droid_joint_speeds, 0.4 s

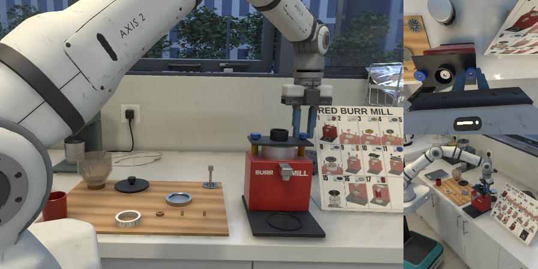R joints -23 44 66 0 69 -46, 678 258 1009, 1 0 -100, 93 -37 1, 25. Torso joints 496. Base. Camera 154 -308 1158, 39 90 -21, 92 -39 2

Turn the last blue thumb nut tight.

[0.00, 0.00, 0.00, 0.00, 0.00, 1.94, 0.85, 0.000, 0.000, 0.000, 0.000]
